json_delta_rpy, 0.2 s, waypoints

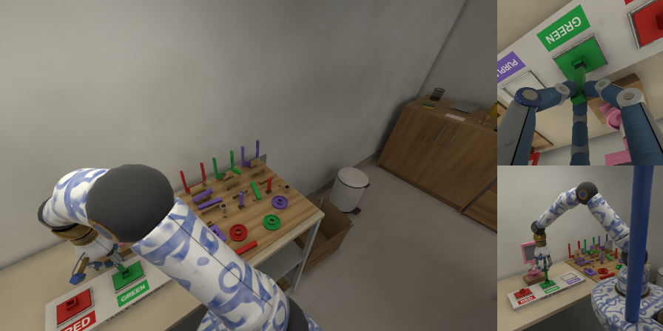R 486 247 995, 3 -5 -100, 87 50 1, 8, tips 0 -12 146, 10 6 146, -11 6 147. Base. Camera 9 101 1618, 62 -45 -65, -59 -81 0

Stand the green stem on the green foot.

{"arm": {"position": {"x": 0.1, "y": 0.2, "z": -6.3}, "rotation": {"roll": 0.1, "pitch": 0.0, "yaw": 0.0}, "grip": 0.00, "thumb": {"thumb_x": 0.0, "thumb_y": 8.9, "thumb_z": -4.6}, "index": {"index_x": -8.0, "index_y": -5.0, "index_z": -4.0}, "middle": {"middle_x": 11.0, "middle_y": -8.9, "middle_z": -7.0}}, "base": {"forward": 0.0, "left": -0.2, "turn_left": 0.0}}
